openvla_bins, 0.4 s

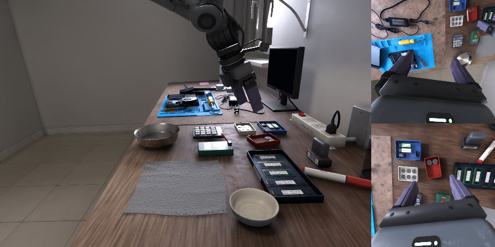R 186 -60 628, 44 81 38, 22 31 -92, 80. L 108 -395 873, 12 97 20, -31 23 -92, 94. Camera 296, -5 -94 -33

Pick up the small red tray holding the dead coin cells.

129 140 133 128 128 128 217 129 140 132 128 128 128 255
